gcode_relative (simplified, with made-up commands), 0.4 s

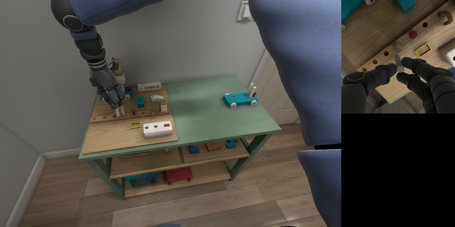R 624 243 144, 1 0 -100, -52 -85 0, 2, tips 0 -13 177, 15 15 179, -15 8 176. Camera 136 -1 591, 68 -1 -73, -2 -100 0

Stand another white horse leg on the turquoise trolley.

G91 G1 X-15.1 Y-93.2 Z4.8 A0.0 B0.0 C0.0 S0.0
